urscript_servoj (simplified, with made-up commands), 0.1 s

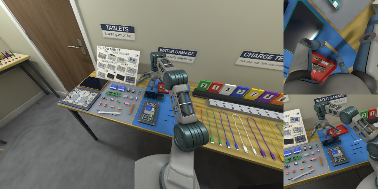R joints 23 -34 50 50 -1 81 33, 712 42 34, -2 0 -100, 94 -34 -1, 56, tips 0 -37 158, 124 0 138, 0 38 158, -124 0 138. Torso joints 461. Base. Camera 21 161 632, 70 -2 -72, -3 -100 0
servoj([0.3931, -0.5965, 0.8802, 0.8651, -0.0261, 1.4107, 0.5730])
rq_move(166)
set_thumb([0.000, -0.037, 0.158])
set_index([0.124, 0.000, 0.138])
set_middle([0.000, 0.038, 0.158])
set_ring([-0.124, 0.000, 0.138])
set_torso([0.461])
set_base([0.000, 0.000, 0.0000])

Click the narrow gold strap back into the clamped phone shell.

servoj([0.4003, -0.6089, 0.8968, 0.8814, -0.0054, 1.3692, 0.5583])
rq_move(167)
set_ring([-0.123, 0.000, 0.138])
set_base([0.000, 0.000, -0.0003])
